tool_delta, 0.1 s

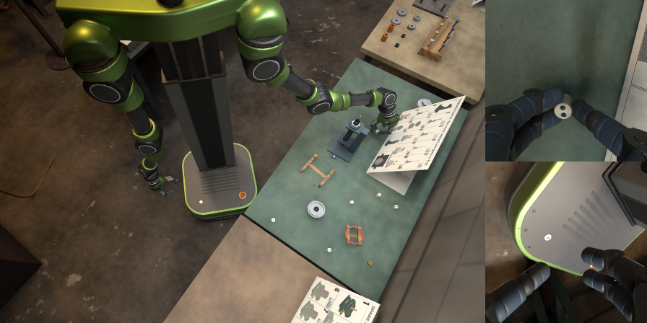R -424 1576 532, 52 84 13, 44 -40 81, 29, tips 0 -24 145, 12 23 147, -12 23 146. L 651 1276 717, 0 100 0, 81 0 -59, 6, tips 0 12 145, 12 -11 147, -12 -11 147. Base. Camera 2042, -2 92 40, 100 2 0

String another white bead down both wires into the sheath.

R500500500500500500499i500500500m500500500 L500500462500500500494t500496499i500505498m500503499 B500500500
